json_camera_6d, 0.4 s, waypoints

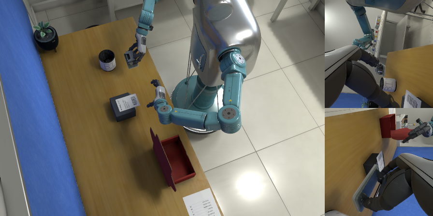R -166 -280 1721, -66 51 56, 35 86 -37, 41, tips 15 10 125, 13 88 125, 6 44 65. L -54 -68 1574, -54 -1 84, -24 96 -15, 96, tips 15 12 123, 21 -103 125, 4 -106 125. Base. Camera 1600, 6 -42 -90
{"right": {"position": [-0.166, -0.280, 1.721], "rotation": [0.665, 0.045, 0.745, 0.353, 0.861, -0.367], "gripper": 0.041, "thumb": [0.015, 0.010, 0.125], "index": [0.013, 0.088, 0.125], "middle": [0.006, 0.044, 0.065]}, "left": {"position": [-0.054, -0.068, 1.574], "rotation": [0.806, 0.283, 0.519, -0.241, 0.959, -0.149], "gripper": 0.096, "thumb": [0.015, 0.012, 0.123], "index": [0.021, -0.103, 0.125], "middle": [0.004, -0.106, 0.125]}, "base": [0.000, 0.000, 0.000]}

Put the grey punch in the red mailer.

{"right": {"position": [-0.166, -0.279, 1.720], "rotation": [0.665, 0.045, 0.746, 0.352, 0.861, -0.366], "gripper": 0.024, "thumb": [0.018, 0.057, 0.110], "index": [0.020, 0.037, 0.110], "middle": [0.007, 0.045, 0.063]}, "left": {"position": [-0.054, -0.067, 1.573], "rotation": [0.806, 0.283, 0.520, -0.241, 0.959, -0.148], "gripper": 0.096, "thumb": [0.015, 0.012, 0.123], "index": [0.021, -0.106, 0.124], "middle": [0.004, -0.107, 0.125]}, "base": [-0.021, 0.067, 0.008]}
